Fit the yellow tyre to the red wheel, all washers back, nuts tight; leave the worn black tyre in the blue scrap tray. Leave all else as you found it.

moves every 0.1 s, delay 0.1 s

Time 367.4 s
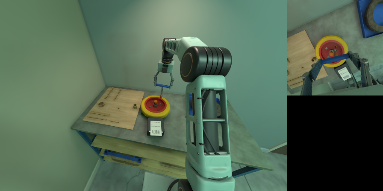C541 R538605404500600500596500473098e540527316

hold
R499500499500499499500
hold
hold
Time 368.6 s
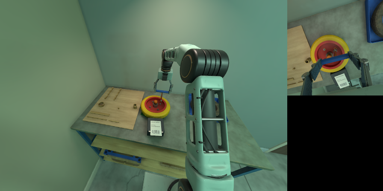C541 R538620404500600500598500478098e541529318

R500509500
R500506500
R500505500
R500503499500501500500
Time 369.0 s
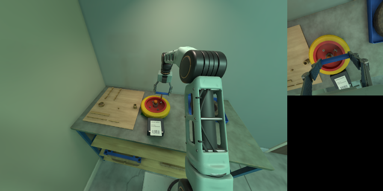C541 R538624404500600500598500478098e541530319

R500502499500503500500
R500501500500503500500
R500501500499503500500
hold
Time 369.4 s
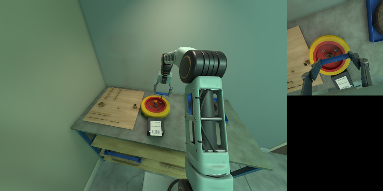C541 R538625404500600501597500475098e541530319

hold
hold
hold
hold
R500499500500516501500
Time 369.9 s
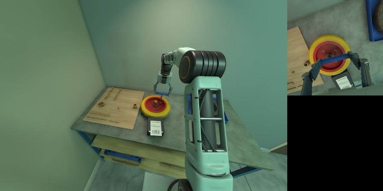C541 R538625404500600501596500474098e541531320

R499499500500531501500
R499499500500537500500
R498499500499536500500
R499499500500536501500
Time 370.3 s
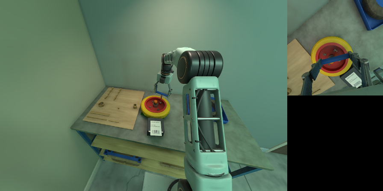C541 R538625404500600501580500440098e538531320

R499499500500537501500
R499499500500537501500
R499499501500537500500
R499499501500538500500
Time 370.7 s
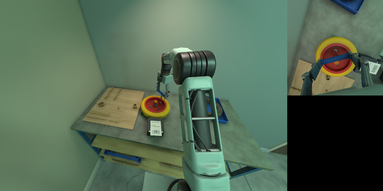C541 R538625405500600500538500407098e535531320

R499499501500538500500
R499499501501539500500
R500499501501537500500
R500499501501524501500
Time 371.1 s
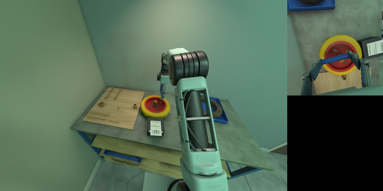C541 R538625405500600500485500401098e531532321

R499499501501510500500
R499499501
hold
R500499501501506500500
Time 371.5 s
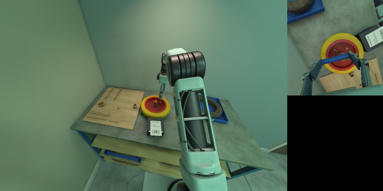C541 R538625405500600500467500406098e530532321

R500499501501517500500
R500499501501529500500
R500499501501535500500
R500499501501537500500
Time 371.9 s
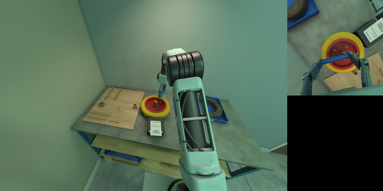C541 R538625405500600500449500414098e529533321

R500499501501538500500
R500499501501536500500
R500499501501525500500
hold
